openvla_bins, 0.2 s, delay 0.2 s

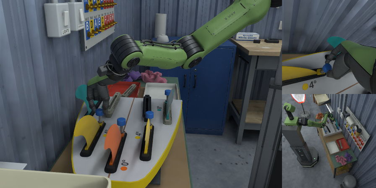R -129 48 773, -2 93 36, -74 -26 62, 6, tips 5 32 124, 22 62 126, 7 45 70, -10 41 62. Base. Camera 485, 1 -93 -36

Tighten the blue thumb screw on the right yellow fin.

128 128 128 128 128 128 15 126 118 130 126 137 131 128 128 128 128 128 128 128 128 128
